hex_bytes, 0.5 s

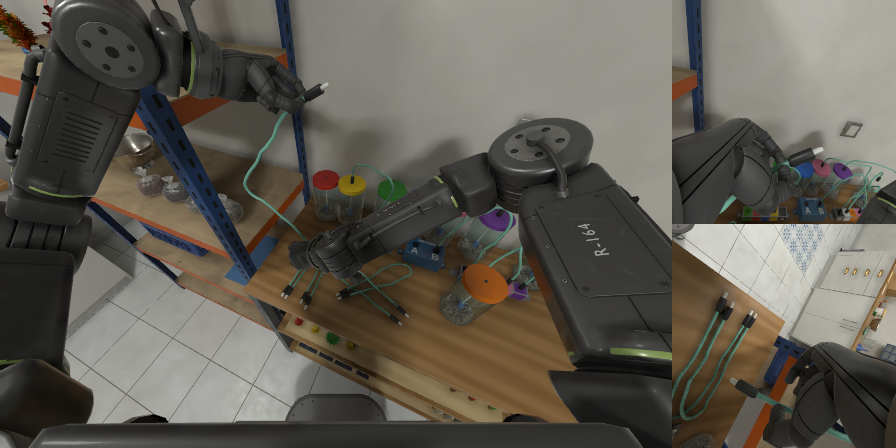R -67 476 330, 1 58 82, -87 41 -27, 16, tips 14 20 90, 14 59 91, 6 37 62, -8 34 56, -18 33 50. L -43 132 339, 81 58 -14, -17 0 -99, 0, tips 15 -36 89, 15 -50 90, 6 -38 53, -9 -36 47, -18 -35 42. Base. Head 0 49. Camera 671, 0 75 66, 100 0 0

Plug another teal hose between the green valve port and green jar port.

82F80B9A87807958A6E6F8098407FD80B79F7FF8008008008008008008008008008037FB806800800800FFF800800800800800800800800800800800800800800800800800800800800
